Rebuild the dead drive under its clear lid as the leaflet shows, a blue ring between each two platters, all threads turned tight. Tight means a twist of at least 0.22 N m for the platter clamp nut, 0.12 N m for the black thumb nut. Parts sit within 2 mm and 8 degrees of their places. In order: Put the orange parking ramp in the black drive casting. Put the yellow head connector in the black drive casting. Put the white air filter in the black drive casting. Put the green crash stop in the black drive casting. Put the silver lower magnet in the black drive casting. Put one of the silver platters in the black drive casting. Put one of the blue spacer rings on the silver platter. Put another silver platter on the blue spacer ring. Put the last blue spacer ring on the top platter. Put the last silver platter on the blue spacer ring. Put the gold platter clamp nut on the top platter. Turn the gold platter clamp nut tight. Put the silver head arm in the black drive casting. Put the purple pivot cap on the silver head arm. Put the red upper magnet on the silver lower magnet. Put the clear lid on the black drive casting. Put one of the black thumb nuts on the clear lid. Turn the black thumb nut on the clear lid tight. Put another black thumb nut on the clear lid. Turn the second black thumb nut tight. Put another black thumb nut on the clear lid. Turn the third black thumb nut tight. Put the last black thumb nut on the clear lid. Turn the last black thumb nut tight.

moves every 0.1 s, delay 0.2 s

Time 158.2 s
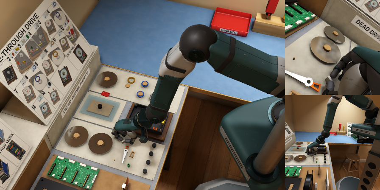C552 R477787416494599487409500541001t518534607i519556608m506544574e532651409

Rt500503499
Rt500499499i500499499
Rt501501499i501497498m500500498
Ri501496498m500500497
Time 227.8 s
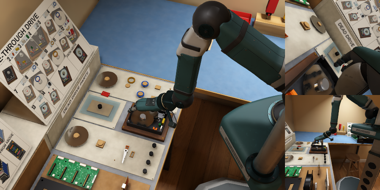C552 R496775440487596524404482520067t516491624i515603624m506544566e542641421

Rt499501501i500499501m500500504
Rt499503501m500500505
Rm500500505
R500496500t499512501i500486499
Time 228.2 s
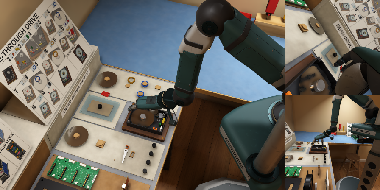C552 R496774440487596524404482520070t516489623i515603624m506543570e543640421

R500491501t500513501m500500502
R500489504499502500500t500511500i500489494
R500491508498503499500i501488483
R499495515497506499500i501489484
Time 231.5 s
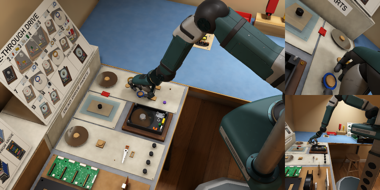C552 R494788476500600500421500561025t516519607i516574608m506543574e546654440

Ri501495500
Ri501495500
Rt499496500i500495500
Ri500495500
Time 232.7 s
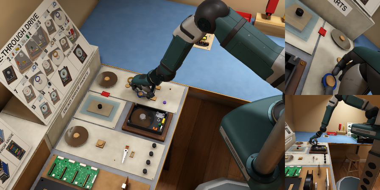C552 R494788476500600500421500561017t517523607i517565608m506543571e546654440

R500495500m500500497
R500490499
R501486498500500500500m500500497
R501486496
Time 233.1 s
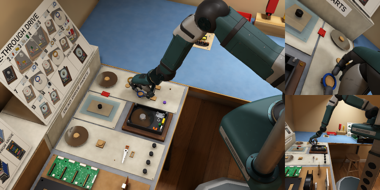C552 R494786475500600500421500561017t517523607i518565608m506543567e546652439

R500488493500499500500
R501490485500497500500m500501499
R501488474500496500500
R502489466500495500500
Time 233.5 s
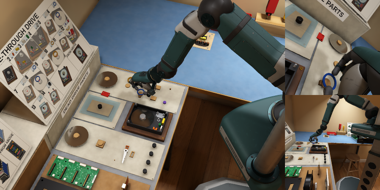C552 R494781472500600500420500560017t517523607i518565608m506544565e547647437

R502491464500494500500
R502495471500495499500
R501497480499497500500
R500499481499497500500
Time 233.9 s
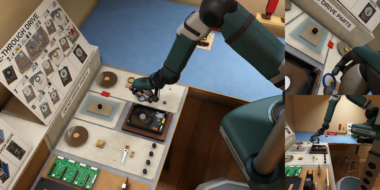C552 R495777459500600500416500554017t517523607i518565608m506544565e547642431

R501499474499495500500
R501500468500494500500
R502502466500494500500
R501504472500495500500
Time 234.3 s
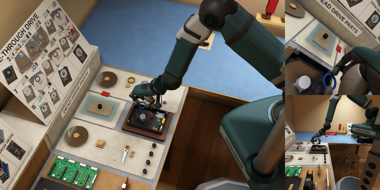C552 R496777449500600500413500549017t517523607i518565608m506544565e545640426

R500506484500497500500
R500505493
hold
hold
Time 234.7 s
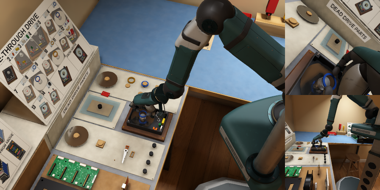C552 R496779442500600500410500544017t517523607i518565608m506544565e543641423

hold
R499504500499499499500
R499508500499499498500
R499509500
R499507500
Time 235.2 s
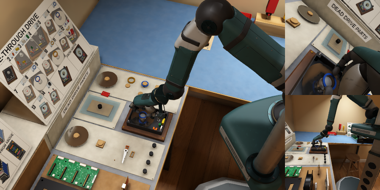C552 R496780442501600499410501544017t517523607i518565608m506544565e542642423

R500506500500500500500
R500506500
R500504500
hold
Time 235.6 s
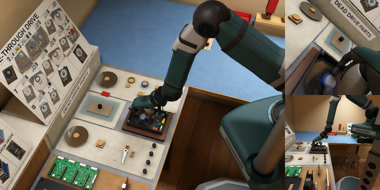C552 R496783442502600499410502544017t517523607i517565608m506544565e541644424

hold
Rt499502499i501496499
Rt499501500i500499500
Rt500499500i500501500
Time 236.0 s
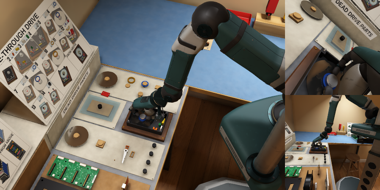C552 R496784442502600499410502544017t517523607i518565608m506544565e541645424

Rt500496500i499503499
Rt499494500i499505499
Rt500498500i499507500m500499504
Rt500501500i499507500
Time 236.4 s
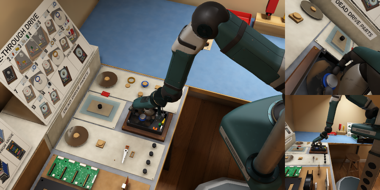C552 R496784442502600499410502544022t517519607i517568608m506544565e541645424

Ri499506500
R499499501i499506500
R499493501i499506501
R499488501i499506501
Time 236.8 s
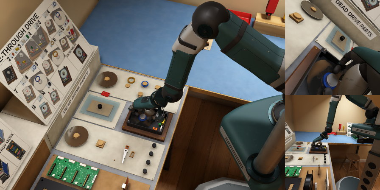C552 R496783441502600499410502544022t517520607i517571607m506543569e541645424

R499490500
Ri500499500m500500502
Ri500497500m500500504
Rm500500504
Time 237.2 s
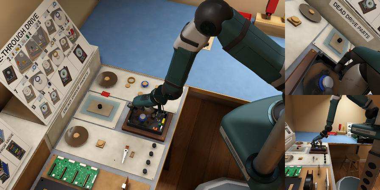C552 R496780442502600499410502544025t517520607i516576608m506543569e542642423

R500500501t499494502i499505502m500500503
R498496504500501500500t499489510i499514515m500500502
R494491509t499482516i499527516
R487487518500503500500t497474513i500522511
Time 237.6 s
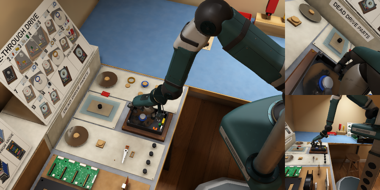C552 R495780442502600499410502544032t516515611i515581614m506543573e543641423

R480486527500504500500t501479506i500522501
R471487537500505502500t500488500i499530494
R468489541501505503500t501496499i498545490
R471498539500505501500
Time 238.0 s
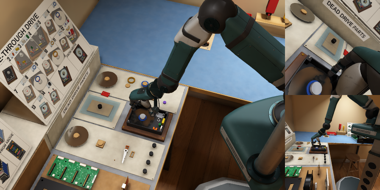C552 R490774450502600499412502548058t516490624i517582629m506543574e545640425

R476498536500504501500i500506498
R477498535500504501500i500497501
R477499536500504501500i500495502
R476500535500504501500
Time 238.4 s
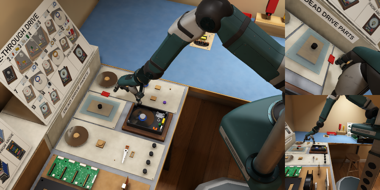C552 R478773465501600498415502553072t515488623i516608623m506543574e544646430

R476500535500504501500
R477500535500503501500
R477502534500503501500
R478504532501503501500
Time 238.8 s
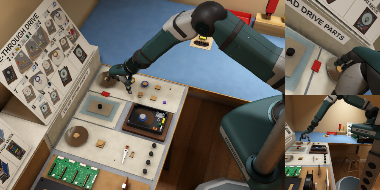C552 R468774480500600498418502558071t515488623i516605624m506543574e542654435

R480506529
R484508524501502501500
R487510520500502501500
R489512516
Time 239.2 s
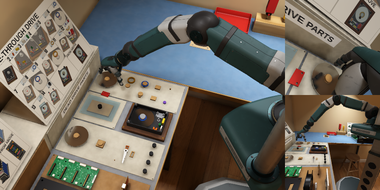C552 R460776491499600498420501560071t515488623i516605624m506543574e541666439

R491511513500501501500
R495507508
R499503503
hold
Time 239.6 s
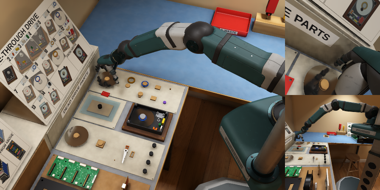C552 R456780497499600497421501562071t515488623i516605624m506543574e540676441

hold
R500505500501499500500
R500511500501498499500
R500514500502497499500
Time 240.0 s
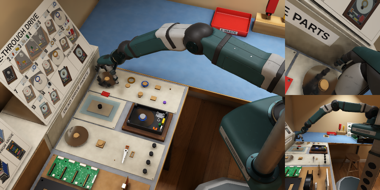C552 R456781497499600498421500561071t515488623i516605624m506543574e540677441

R500512500
R500508500501499500500
R500503500
hold
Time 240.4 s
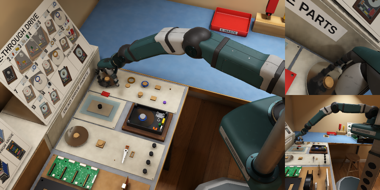C552 R456786497500600500419500559071t515488623i516605624m506543574e540681441

hold
Rt500510501i500496501
hold
Rt500509501i500491501
Rt499503501i499496501
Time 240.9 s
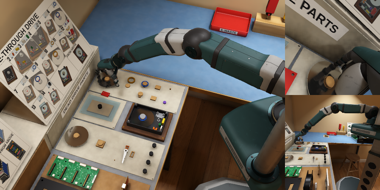C552 R456786497500600500419500559065t516493624i516603625m506543574e540681441

Rt500506501i500492502m500500499
Rt500508501i500493502m500500497
hold
Rt500507501m500500497
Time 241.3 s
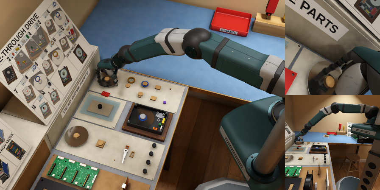C552 R456786497500600500419500559061t515496624i515600625m506543573e540681441

Rm500500497
hold
Rm500500497
hold
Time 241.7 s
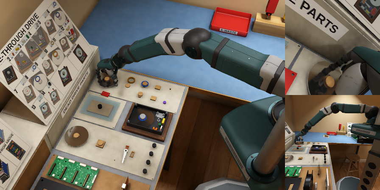C552 R456786497500600500419500559061t515496624i515601625m506543568e540681441

R500498500
R500496500
R500494500
R501492499
R504486495500499500500
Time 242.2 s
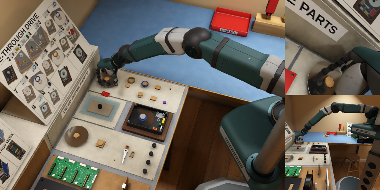C552 R456785497500600500419500559061t515496624i515600625m506543567e540680441

R508480488501499500500
R516473477501498502500
R524472467501498502500
R531476458502497502500
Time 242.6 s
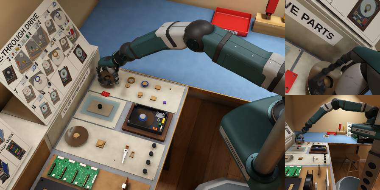C552 R459777492498600501418498558061t515496624i515600625m506543567e540667439

R534484453502497503500
R536492450502496503500
R536497449501496503500
R536500449501495502500
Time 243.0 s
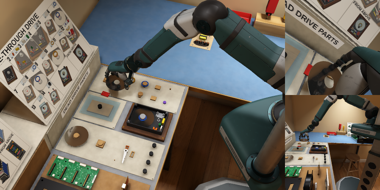C552 R473770474493600504416492554061t515496624i515600625m506543567e544647432

R536502449501495503500
R534504450502495503500
R533508453501495503500
R527512461501495502500
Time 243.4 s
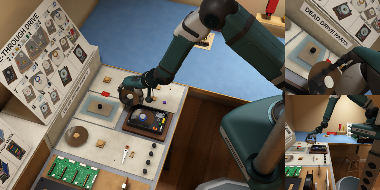C552 R487770454488599507413487548061t515496624i515600625m506543567e546639426

R520515471500496501500
R511513482500498501500
R505509491
R501505496
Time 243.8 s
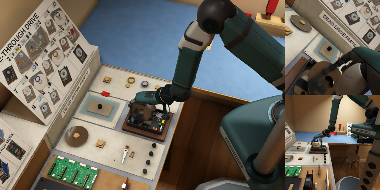C552 R496775442485599507411484543061t515496624i515600625m506543567e543641423

hold
hold
hold
R501501500501499501500
R501503499502499501500
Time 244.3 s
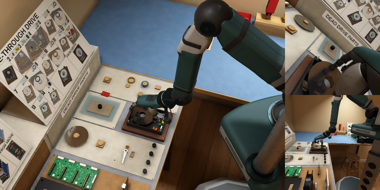C552 R496776441485599507411484543061t515496624i515600625m506543567e542642423

R501505499
R500504500
R500503500
hold
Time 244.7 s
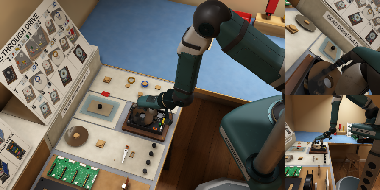C552 R496778440484598508411482542061t515496624i515600625m506543567e541644423

hold
hold
Rt500504501i500497501
Rt501500500i500499500
Rt500498500i500502500
